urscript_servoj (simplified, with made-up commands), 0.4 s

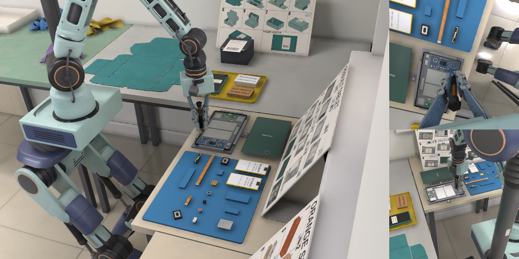R joints -41 22 -27 122 15 38 63, 414 118 849, 1 -1 -100, -86 -51 -1, 11. Torso joints 282. Base. Camera 889 -959 1642, -35 75 -57, 93 37 -8
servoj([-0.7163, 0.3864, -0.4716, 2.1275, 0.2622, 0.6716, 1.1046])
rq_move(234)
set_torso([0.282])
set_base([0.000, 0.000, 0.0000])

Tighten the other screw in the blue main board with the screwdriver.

servoj([-0.5191, 0.3615, -0.2488, 2.1264, 0.1456, 0.6531, 0.3182])
rq_move(244)
